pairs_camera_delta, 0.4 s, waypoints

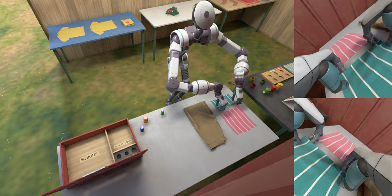R 773 93 1637, -1 62 78, 55 65 -51, 30, tips 22 33 153, 30 83 154, 6 83 154. L 962 34 1685, 1 62 78, -18 -77 61, 31, tips 22 -32 153, 30 -84 155, 6 -84 154. Base. Camera 1369, 0 -62 -78

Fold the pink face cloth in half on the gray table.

R: position x=+8 y=+11 z=-19 grip=+1 thumb thumb_x=+0 thumb_y=+0 thumb_z=+0 index index_x=+0 index_y=+0 index_z=+0 middle middle_x=+0 middle_y=+1 middle_z=+0 | L: position x=+8 y=+11 z=-19 grip=-1 thumb thumb_x=+0 thumb_y=+0 thumb_z=+0 index index_x=+0 index_y=+0 index_z=+0 middle middle_x=+0 middle_y=+0 middle_z=+0 | base forward=+0 left=+0 turn_left=+0.0
